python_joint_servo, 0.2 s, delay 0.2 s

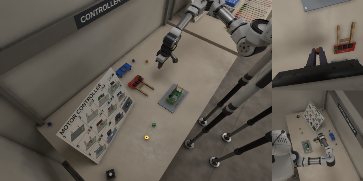R joints 26 103 -102 119 -90 73 -89, 625 226 119, 11 1 -99, -3 100 1, 11. Torso joints 685. Base. Camera 302 909 900, 34 -45 -83, -78 -63 2
arm.servo_j([0.455, 1.799, -1.774, 2.080, -1.576, 1.276, -1.552])
arm.gripper.move(0.011)
torso.move(0.685)
base.move(0.000, 0.000, 0.000)

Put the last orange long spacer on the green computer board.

arm.servo_j([0.404, 1.848, -1.719, 2.311, -1.569, 1.300, -1.257])
arm.gripper.move(0.000)
